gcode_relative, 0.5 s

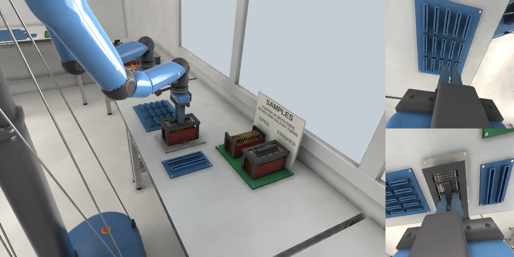R 476 62 911, 0 0 -100, 1 -100 0, 13. L 425 332 931, 0 0 -100, -100 -1 0, 9. Base. Camera 122 -825 1478, 36 76 -54, 91 -41 2

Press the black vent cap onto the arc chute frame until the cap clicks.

T1 G91 G1 X0.1 Y0.3 Z3.1 A0.0 B0.0 C0.0 S34.2
T2 G91 G1 X0.0 Y0.0 Z0.0 A0.0 B0.0 C0.0 S9.5
